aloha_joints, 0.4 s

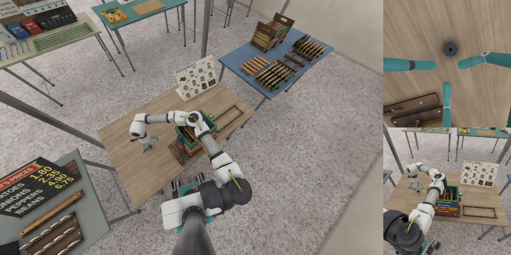R joints 93 -7 -103 66 -85 78 -82, 497 214 61, -1 0 -100, 90 -44 -1, 41, tips 0 -27 168, 24 13 167, -23 13 167. Torso joints 309. Base. Camera 98 -19 1053, 42 -11 -90, -26 -97 0
[1.625, -0.116, -1.795, 1.146, -1.488, 1.367, -1.428, 0.23, 0.000, -0.027, 0.168, 0.024, 0.013, 0.167, -0.023, 0.013, 0.167, 0.309, 0.000, 0.000, 0.000]

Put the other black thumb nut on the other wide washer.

[1.552, -0.182, -1.826, 1.034, -1.527, 1.318, -1.653, 0.23, 0.000, -0.027, 0.168, 0.023, 0.013, 0.167, -0.023, 0.013, 0.168, 0.309, 0.000, 0.000, 0.000]
